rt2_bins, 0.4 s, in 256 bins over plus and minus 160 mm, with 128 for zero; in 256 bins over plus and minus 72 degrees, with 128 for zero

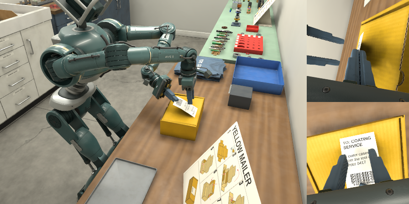R 571 -37 150, 15 1 -99, 5 -100 0, 36. L 499 -35 129, 83 -47 -30, -34 -2 -94, 0. Base. Camera 737 -983 746, -29 79 -54, 94 34 0

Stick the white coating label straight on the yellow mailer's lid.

0 107 127 106 128 141 128 171 122 128 107 128 128 128 255 128 128 128
